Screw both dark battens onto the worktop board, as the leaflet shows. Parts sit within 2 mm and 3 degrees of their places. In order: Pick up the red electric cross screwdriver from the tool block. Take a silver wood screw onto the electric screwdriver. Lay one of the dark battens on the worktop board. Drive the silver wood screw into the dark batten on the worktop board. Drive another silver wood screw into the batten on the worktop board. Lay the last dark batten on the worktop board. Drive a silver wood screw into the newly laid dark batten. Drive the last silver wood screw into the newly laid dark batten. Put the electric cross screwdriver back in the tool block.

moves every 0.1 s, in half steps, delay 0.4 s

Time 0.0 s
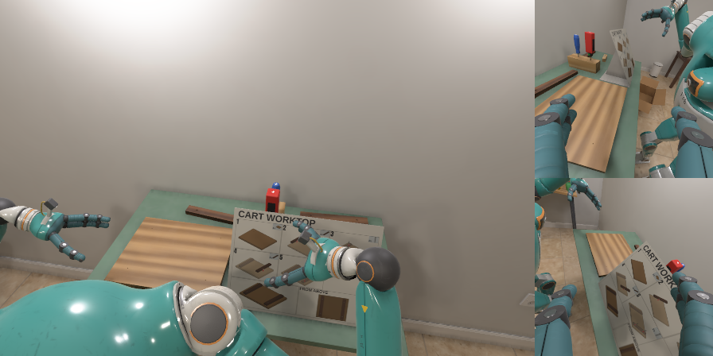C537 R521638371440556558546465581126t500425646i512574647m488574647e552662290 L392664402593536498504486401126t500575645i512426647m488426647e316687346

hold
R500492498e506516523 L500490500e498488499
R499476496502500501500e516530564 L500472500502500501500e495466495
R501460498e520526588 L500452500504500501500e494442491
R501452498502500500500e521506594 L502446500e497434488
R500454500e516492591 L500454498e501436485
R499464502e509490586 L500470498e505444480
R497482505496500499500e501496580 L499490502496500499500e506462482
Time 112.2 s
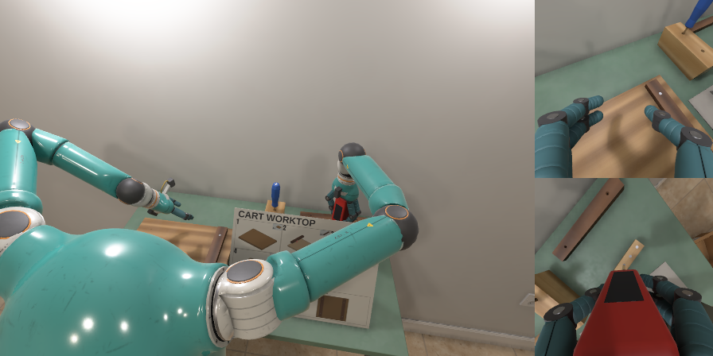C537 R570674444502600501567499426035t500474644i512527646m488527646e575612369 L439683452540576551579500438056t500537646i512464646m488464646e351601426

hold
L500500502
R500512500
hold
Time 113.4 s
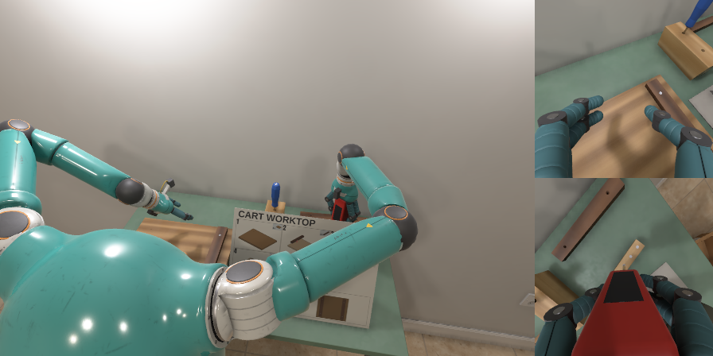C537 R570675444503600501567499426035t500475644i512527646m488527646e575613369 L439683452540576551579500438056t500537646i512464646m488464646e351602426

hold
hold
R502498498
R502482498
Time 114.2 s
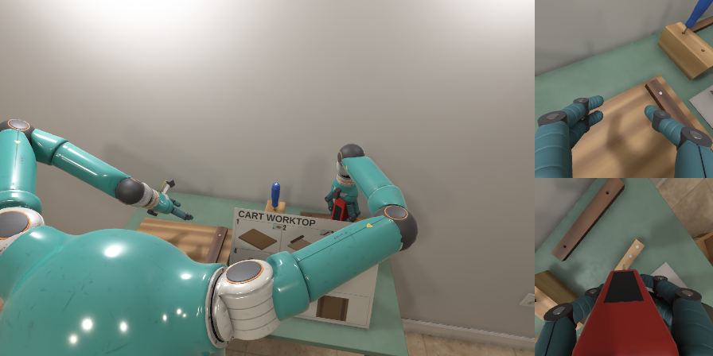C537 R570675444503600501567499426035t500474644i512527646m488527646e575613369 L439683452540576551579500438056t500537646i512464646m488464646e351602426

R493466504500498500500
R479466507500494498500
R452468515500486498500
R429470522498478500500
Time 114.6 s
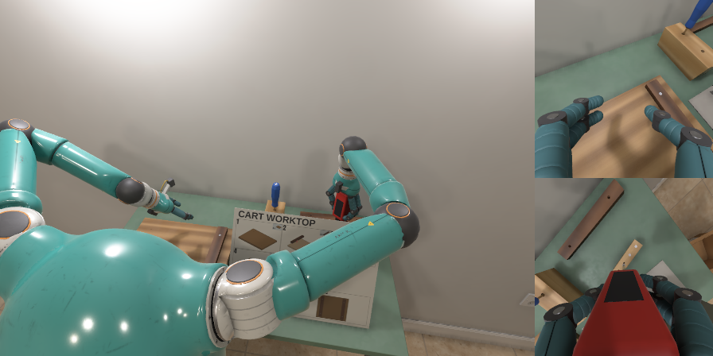C537 R570668444503600501567499426035t500474644i512527646m488527646e575610369 L439682452540576551579500438056t500537646i512464646m488464646e351601426

R414470527498472500500
R406468529500470500500
R401468526500468500500
R402470520500468500500
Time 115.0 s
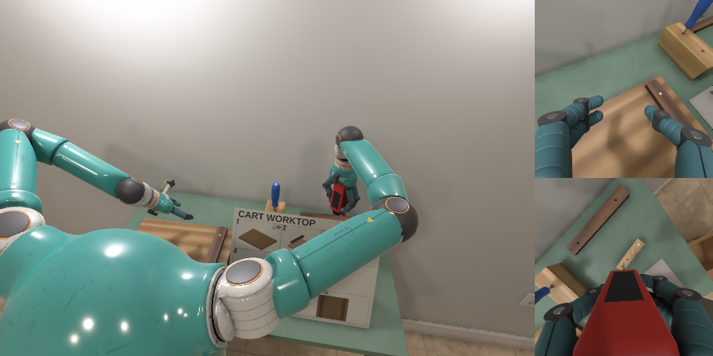C537 R565661446503600501571499430035t500474644i512527646m488527646e573607371 L439682452540576551579500438056t500537646i512464646m488464646e351601426

R400472512500468502500
R398476504500468502500
R396482494500468500500e468486530
R396488484500468500500e469486527
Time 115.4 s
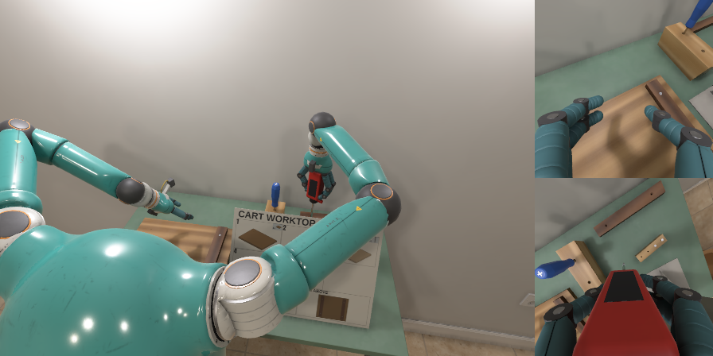C537 R545654451503600501585498447035t500474644i512527646m488527646e567606380 L439683452540576551579500438056t500537646i512464646m488464646e351601426

R398492473500468500500
R400496467500468500500
R402496462500468502500
R404498462498470502500
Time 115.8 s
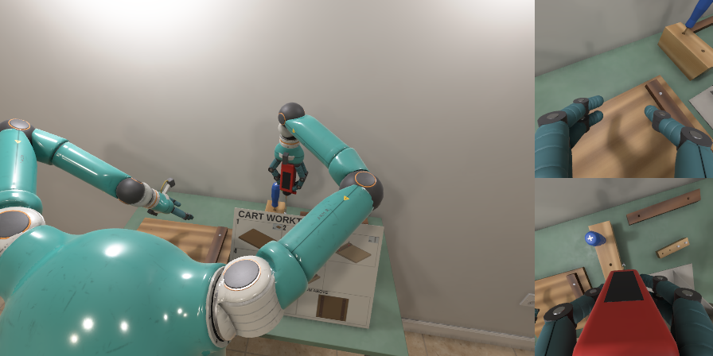C537 R523649452502600502595499469035t500474644i512527646m488527646e559603388 L439683452540576551579500438056t500537646i512464646m488464646e351601426

R404498462498470500500
R402498462500470500500
R401498460500470500500
R403498460500470500500
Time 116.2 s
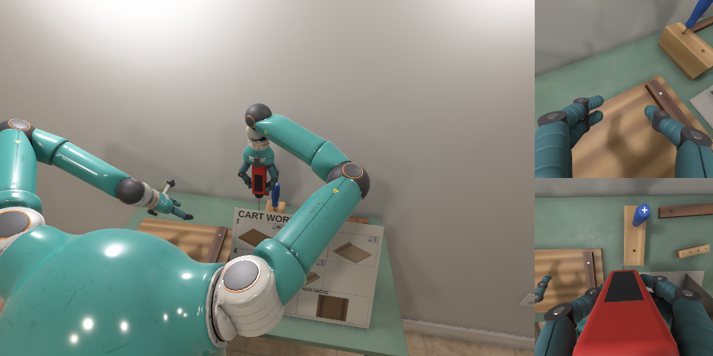C537 R501648446502600503600498493035t500474644i512527646m488527646e553602393 L439683452540576551579500438056t500537646i512464646m488464646e351601426

R407500457500468502500
R414504451498466502500
R436510440498466500500
R461518427500466500500
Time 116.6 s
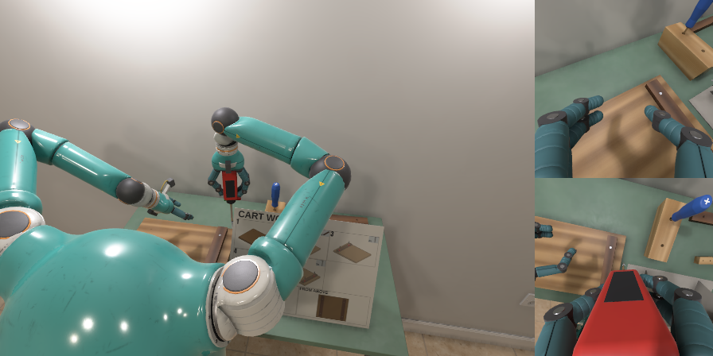C537 R477648436502600503598498519035t500474644i512527646m488527646e540602401 L439683452540576551579500438056t500537646i512464646m488464646e351601426

R494526415500466500500
R519532412500468500500
R529536418500472502500e541516483
R528538430498476502500
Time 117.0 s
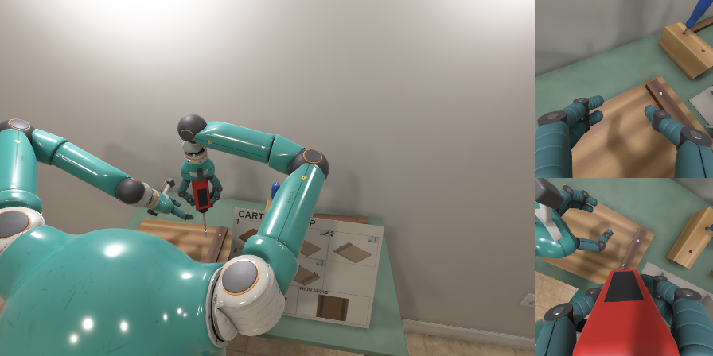C537 R461650424500600503590498543035t500474644i512527646m488527646e532603405 L439683452540576551579500438056t500537646i512464646m488464646e351601426

R519538455498484500500
R508536482
R501520496
hold
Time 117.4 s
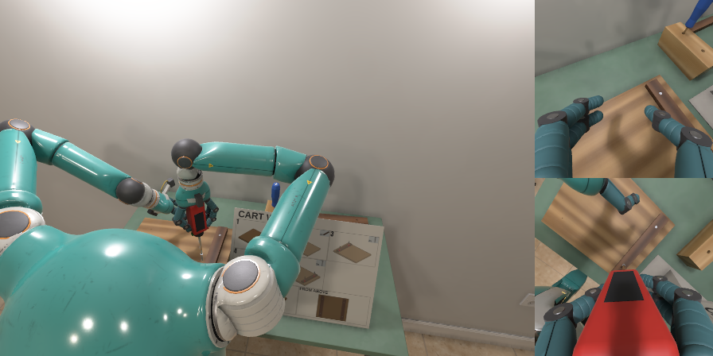C537 R463657408499600504579498561035t500474644i512527646m488527646e538606403 L439683452540576551579500438056t500537646i512464646m488464646e351601426

hold
hold
hold
R499502504
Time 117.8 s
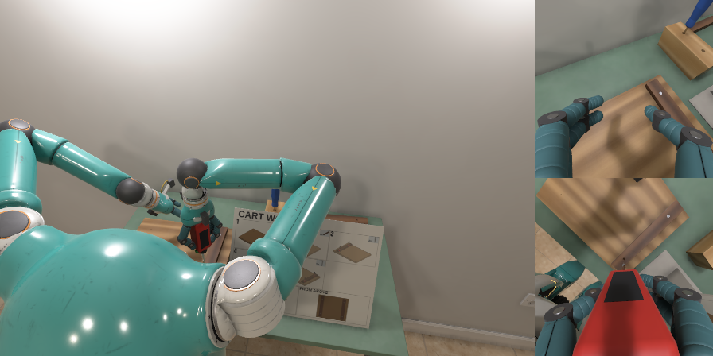C537 R466664402499600503575499566035t500474644i512527646m488527646e541610402 L439683452540576551579500438056t500537646i512464646m488464646e351601426

R497506507
R497506507
R497506507
R497506507
R497508505
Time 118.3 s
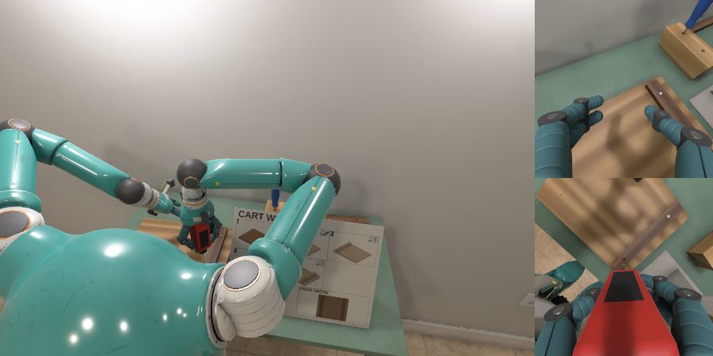C537 R466664402499600503575499566035t500474644i512527646m488527646e541610402 L439683452540576551579500438056t500537646i512464646m488464646e351601426

R498508502
R498508500
R500508500
R500510500
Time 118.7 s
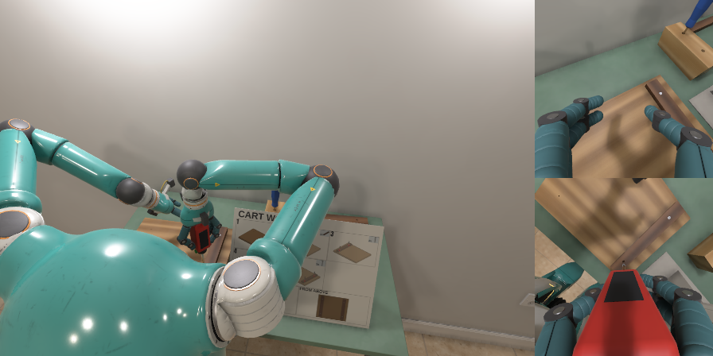C537 R465666404499600503575499566035t500474644i512527646m488527646e541611402 L439683452540576551579500438056t500537646i512464646m488464646e351601426

R500510500
R500508500
R500508500
R500510500
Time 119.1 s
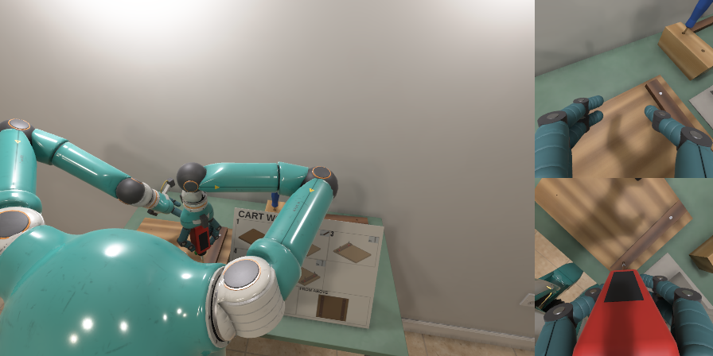C537 R465669404499600503575499566035t500474644i512527646m488527646e540613403 L439683452540576551579500438056t500537646i512464646m488464646e351601426

R500510500
R500508500
R500498500
hold
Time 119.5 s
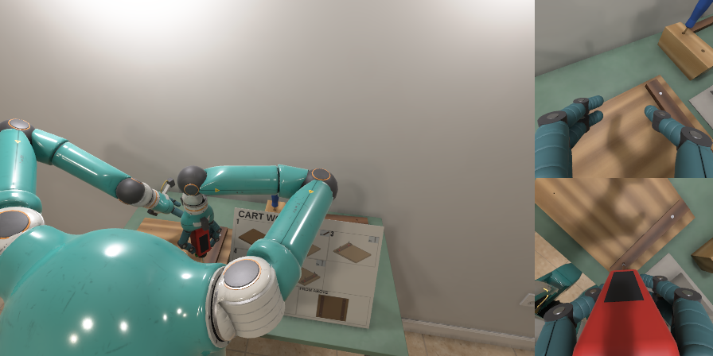C537 R465671404499600503575499566035t500474644i512527646m488527646e540614403 L439683452540576551579500438056t500537646i512464646m488464646e351601426

hold
hold
hold
hold
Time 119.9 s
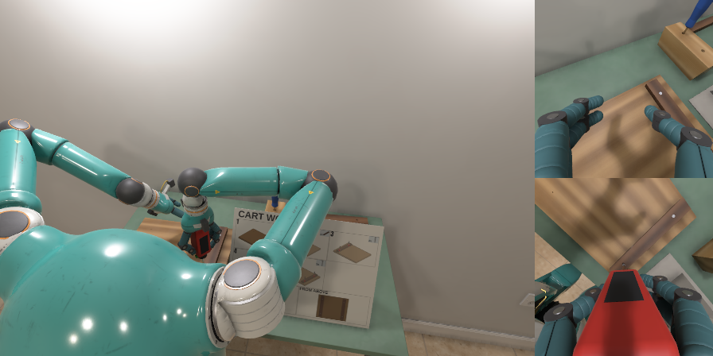C537 R465672404499600503575499566035t500474644i512527646m488527646e540615403 L439683452540576551579500438056t500537646i512464646m488464646e351601426

hold
R500502500
R500506498
R500508498
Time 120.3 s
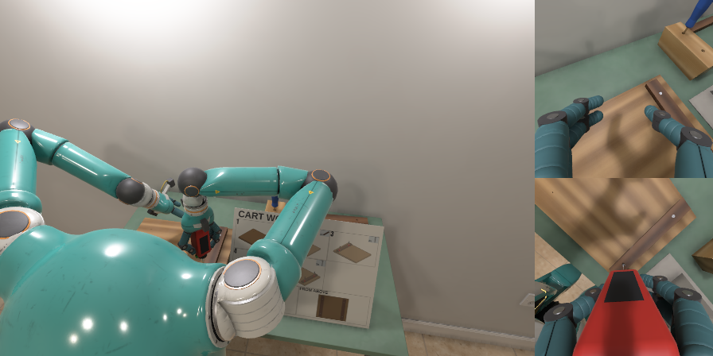C537 R465672404499600503575499566035t500474644i512527646m488527646e540615403 L439683452540576551579500438056t500537646i512464646m488464646e351601426

R502510500
R502510500
hold
R500512498
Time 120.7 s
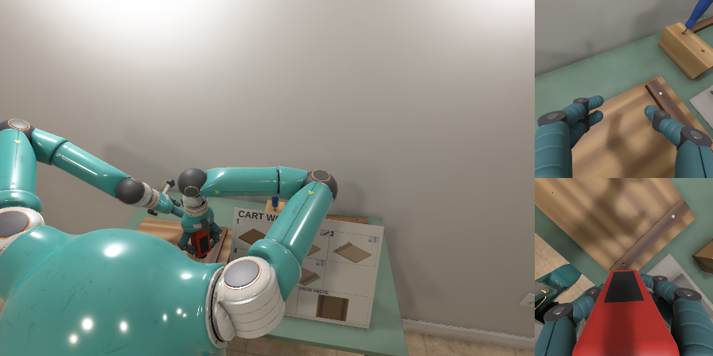C537 R465672404499600504575498566035t500475644i512527646m488527646e540615403 L439683452540576551579500438056t500537646i512464646m488464646e351601426

hold
hold
R502510500
hold
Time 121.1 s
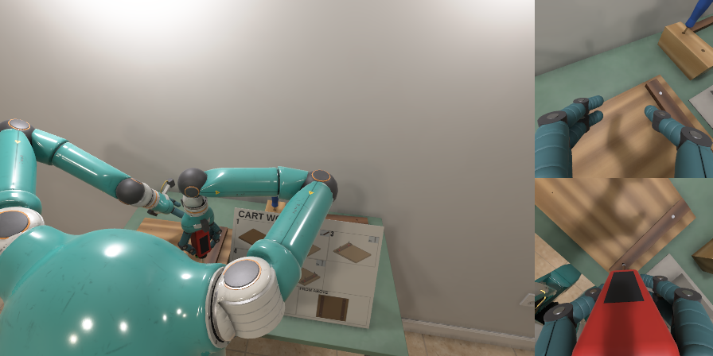C537 R465672404499600504575498566035t500475644i512527646m488527646e540615403 L439683452540576551579500438056t500537646i512464646m488464646e351601426

hold
R500508500
R500512500
R502516500
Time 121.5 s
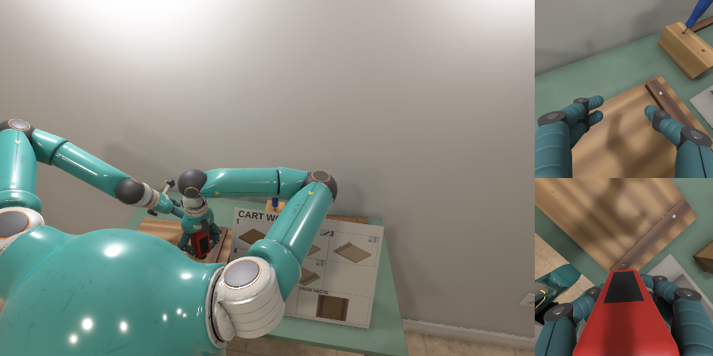C537 R465672404499600503575499566035t500475644i512527646m488527646e540616403 L439683452540576551579500438056t500537646i512464646m488464646e351601426

R502518500
hold
R502518500
R502518500
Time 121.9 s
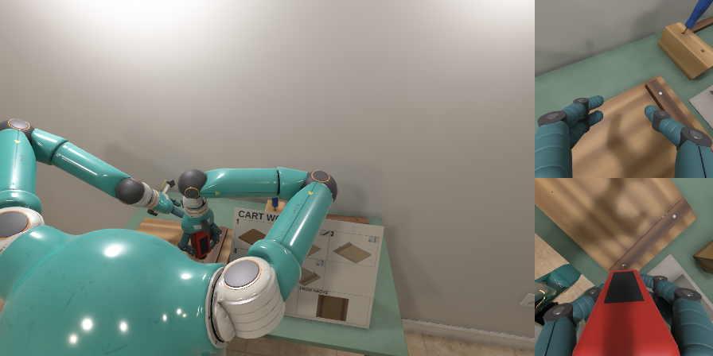C537 R465673404499600504575499567035t500475644i512527646m488527646e540616403 L439683452540576551579500438056t500537646i512464646m488464646e351601426

R502518500
R502518500
R502518500
R502518500
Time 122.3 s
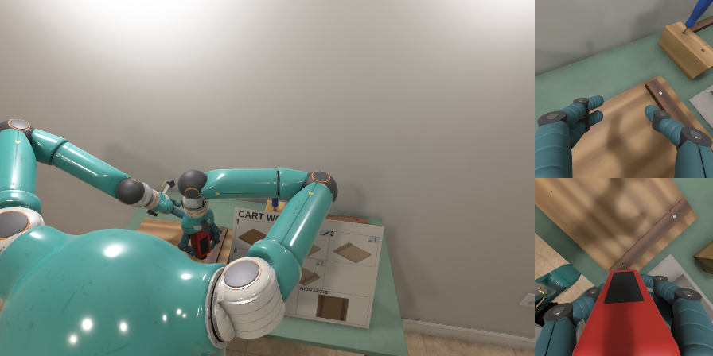C537 R465673404499600504575499567035t500475644i512527646m488527646e540616403 L439683452540576551579500438056t500537646i512464646m488464646e351601426

R502518500
R502518500
R500518500
R500518500
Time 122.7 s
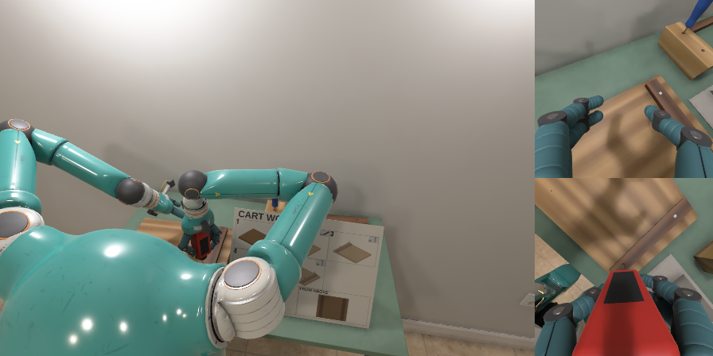C537 R465673404499600503575499567035t500475644i512527646m488527646e540616403 L439683452540576551579500438056t500537646i512464646m488464646e351601426

R502518500
R502520500
hold
hold
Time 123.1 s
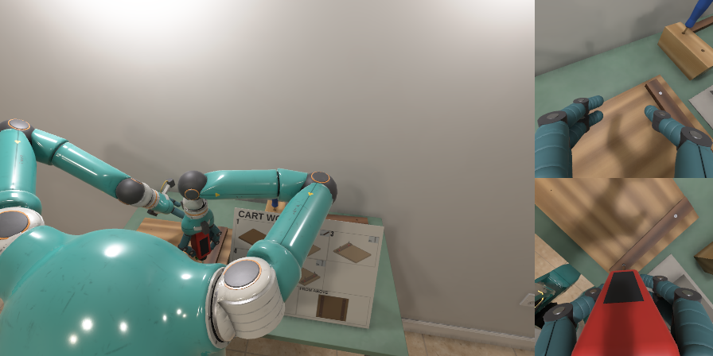C537 R465674404499600504574499567035t500475644i512527646m488527646e540617403 L439683452540576551579500438056t500537646i512464646m488464646e351601426

hold
R502518500
R502518500
R502518500
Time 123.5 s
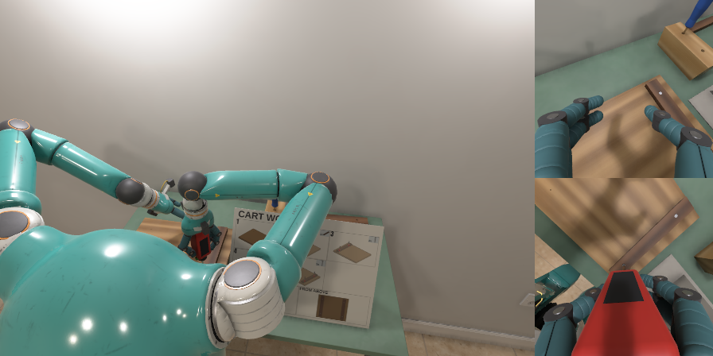C537 R465674404499600504574498567035t500475644i512527646m488527646e540617403 L439683452540576551579500438056t500537646i512464646m488464646e351601426

R502520500
hold
hold
hold
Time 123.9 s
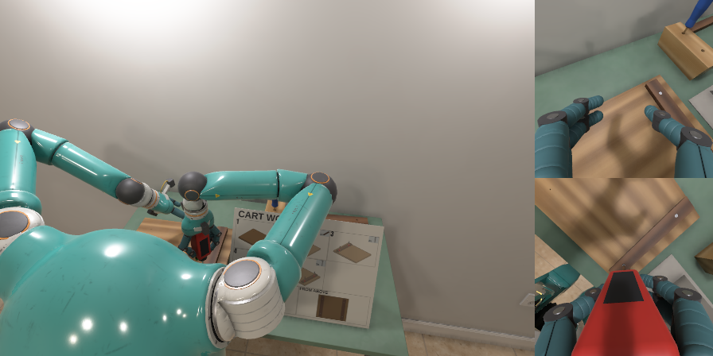C537 R465674404499600504574498567035t500475644i512527646m488527646e540617403 L439683452540576551579500438056t500537646i512464646m488464646e351601426

R502518500
R502518500
R502520500
hold
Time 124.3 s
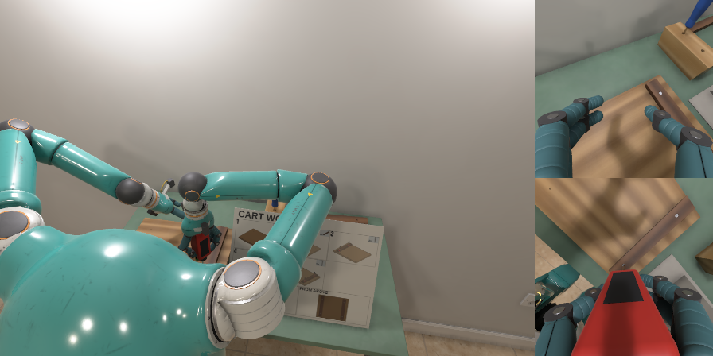C537 R465675404499600504574499567035t500475644i512526646m488527646e540617403 L439683452540576551579500438056t500537646i512464646m488464646e351601426

hold
hold
hold
R502520500
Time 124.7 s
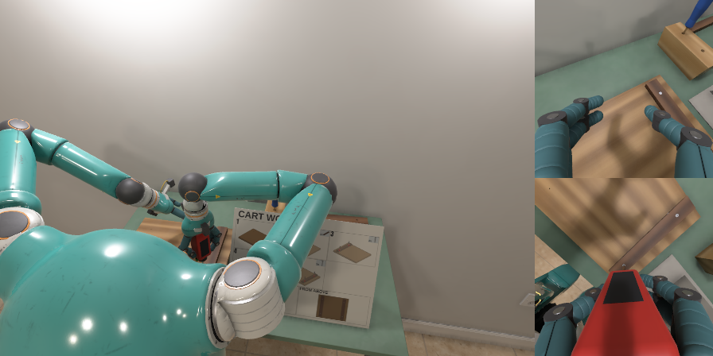C537 R465675404499600504574498567035t500475644i512526646m488527646e540618403 L439683452540576551579500438056t500537646i512464646m488464646e351601426

hold
hold
hold
hold
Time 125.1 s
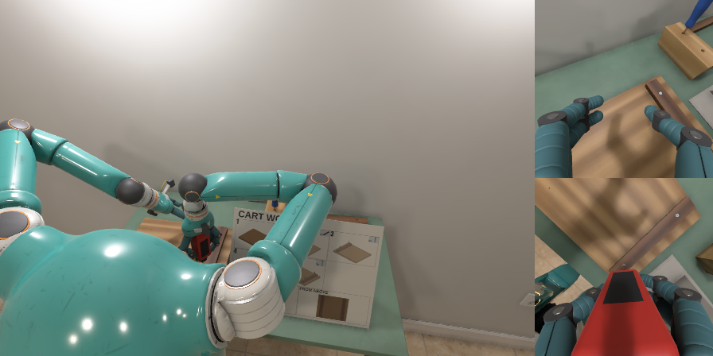C537 R465675404499600504574498567035t500475644i512526646m488527646e540618403 L439683452540576551579500438056t500537646i512464646m488464646e351601426

hold
R502520502
hold
hold
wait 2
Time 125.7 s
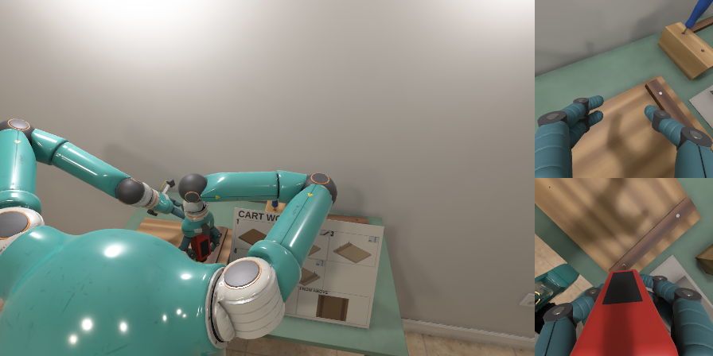C537 R465675404499600504574498568035t500475644i512526646m488527646e540618403 L439683452540576551579500438056t500537646i512464646m488464646e351601426

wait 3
R502498500
R501476504
R491452524500512500500
R482436549500518500500
R476436569500524500500
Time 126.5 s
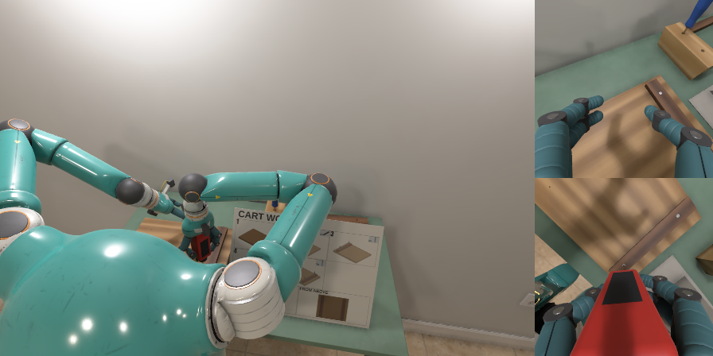C537 R465675404499600504573498568035t500474644i512526646m488527646e540618403 L439683452540576551579500438056t500537646i512464646m488464646e351601426

R477444581500528500500
R490452584500532500500
R510458582500534500500
R540470571502536500500
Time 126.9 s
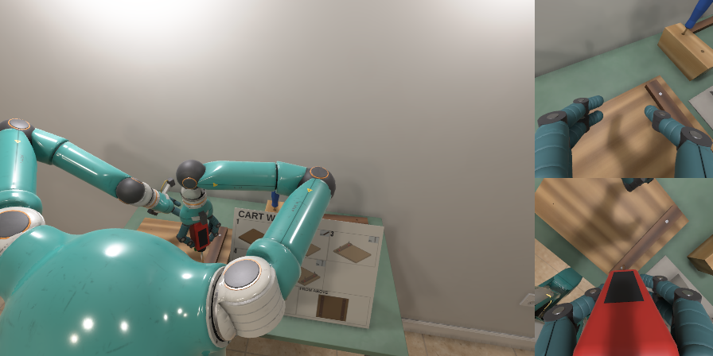C537 R462665411499600503580499560035t500474644i512527646m488527646e536611404 L439682452540576551579500438056t500537646i512464646m488464646e351601426

R568482559502534500500
R588492548500532502500
R597496540500530502500
R598500534500530500500
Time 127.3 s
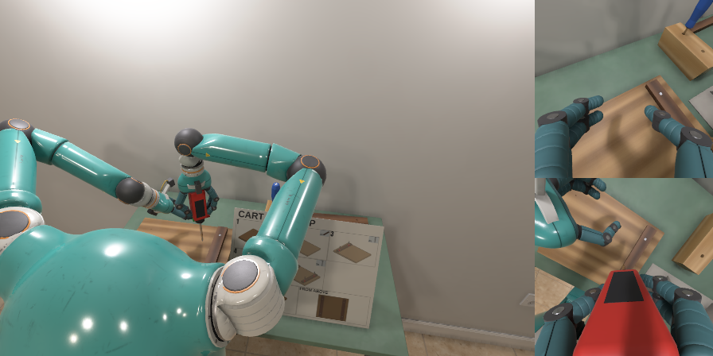C537 R461656427500600503591499542035t500474644i512527646m488527646e533606405 L439682452540576551579500438056t500537646i512464646m488464646e351601426

R598500534502530498500
R600500533500528498500
R600500533500528500500
R598500534500530500500
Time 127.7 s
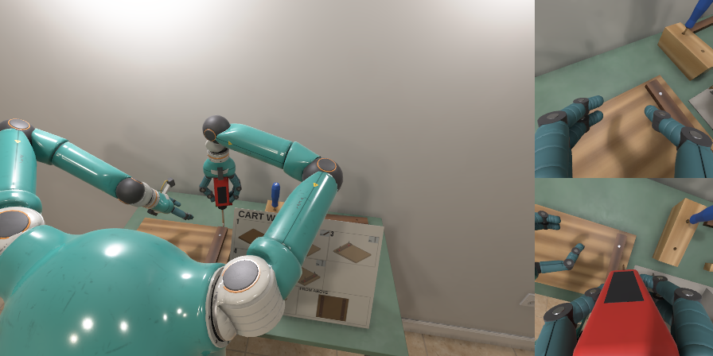C537 R478653438500600503598499519035t500474644i512527646m488527646e543606400 L439683452540576551579500438056t500537646i512464646m488464646e351601426

R598500534500530500500
R599500531500528500500
R600502527502528498500
R602506518502530498500
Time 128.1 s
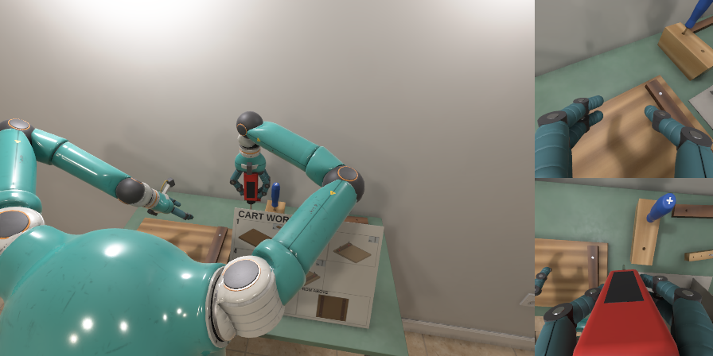C537 R500653445501600503600499496035t500474644i512527646m488527646e554606393 L439682452540576551579500438056t500537646i512464646m488464646e351601426

R603508510500530500500
R602510500500532500500
R601514492500532500500
R601516484500530498500e530498461
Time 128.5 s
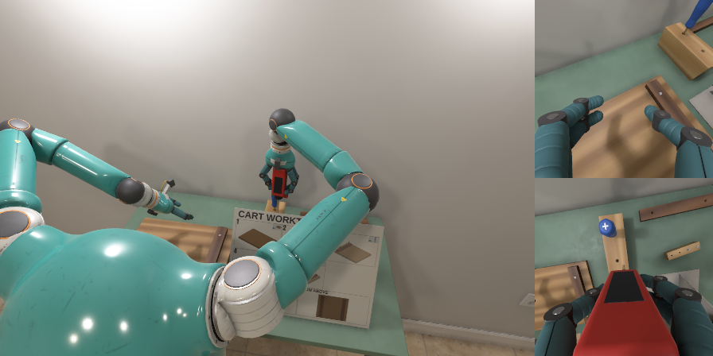C537 R524654453502600503596499472035t500474644i512527646m488527646e561607387 L439683452540576551579500438056t500537646i512464646m488464646e351601426

R599518476500528498500
R596518471502530500500
R594522469502530500500
R588526470500526500500
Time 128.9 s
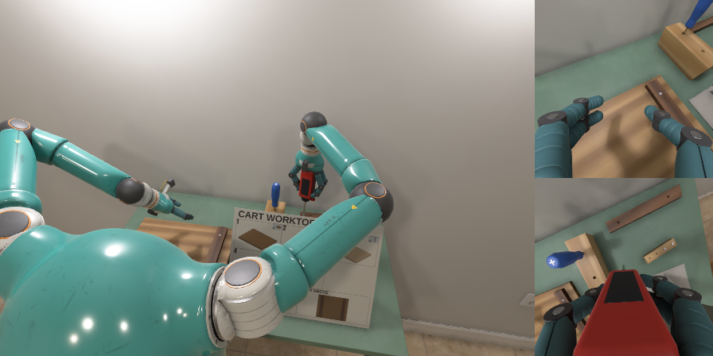C537 R547657453502600502586499450035t500474644i512527646m488527646e568608379 L439683452540576551579500438056t500537646i512464646m488464646e351601426

R576530475500522498500
R548532483500514498500
R519532494500506500500
R504520499
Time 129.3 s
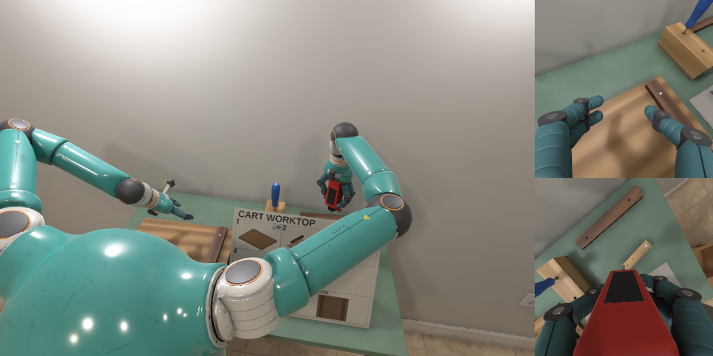C537 R568662447503600502573499432035t500474644i512527646m488527646e574609370 L439683452540576551579500438056t500537646i512464646m488464646e351601426

hold
hold
hold
hold
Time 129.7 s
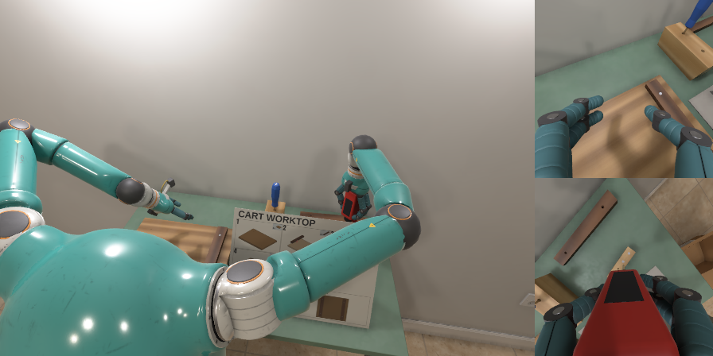C537 R577668444503600501567499426035t500474644i512527646m488527646e575611368 L439683452540576551579500438056t500537646i512464646m488464646e351601426

R500500500
R500508502
R503518503
R503520505498500500500
R503518505
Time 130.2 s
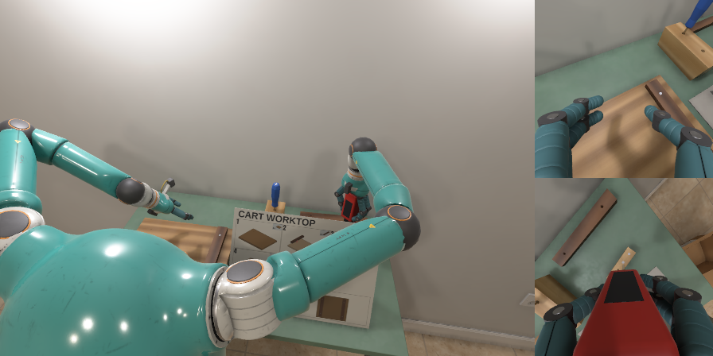C537 R577669444503600501567499426035t500474644i512527646m488527646e575611368 L439683452540576551579500438056t500537646i512464646m488464646e351601426

R500516502
R500512500
R500510500
R500512500
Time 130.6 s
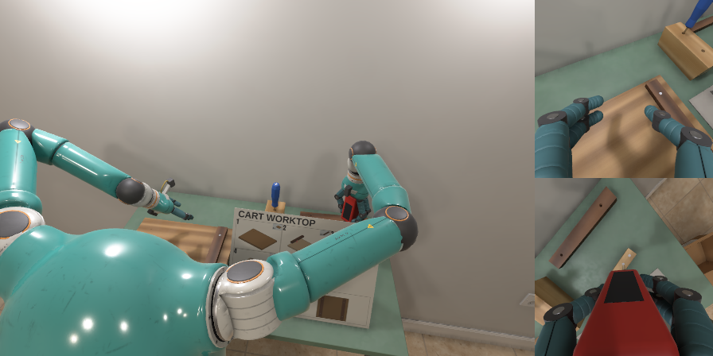C537 R577673445503600501567499426035t500474644i512527646m488527646e575613370 L439683452540576551579500438056t500537646i512464646m488464646e351601426

R500512498
hold
hold
R500510500
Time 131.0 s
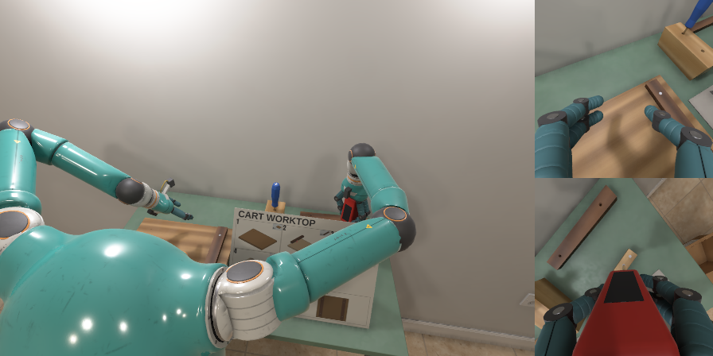C537 R577675445503600501567499426035t500475644i512527646m488527646e574614370 L439683452540576551579500438056t500537646i512464646m488464646e351601426

hold
hold
hold
hold
